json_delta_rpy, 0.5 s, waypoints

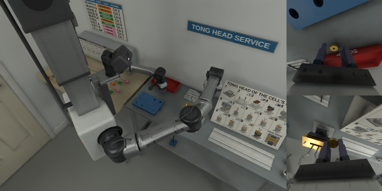R 702 -139 239, 5 7 -100, 84 -54 1, 24. L 568 211 42, 9 -1 -100, 7 100 0, 42. Base. Camera -13 -735 1215, 27 62 -74, 87 -48 -8

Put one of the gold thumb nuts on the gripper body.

{"right": {"position": {"x": -77.7, "y": -41.7, "z": -42.3}, "rotation": {"roll": 0.2, "pitch": 0.3, "yaw": 30.6}, "grip": 0.00}, "left": {"position": {"x": 0.0, "y": -0.6, "z": 0.4}, "rotation": {"roll": 0.0, "pitch": 0.1, "yaw": -0.2}}, "base": {"forward": 0.5, "left": 0.2, "turn_left": 0.0}}
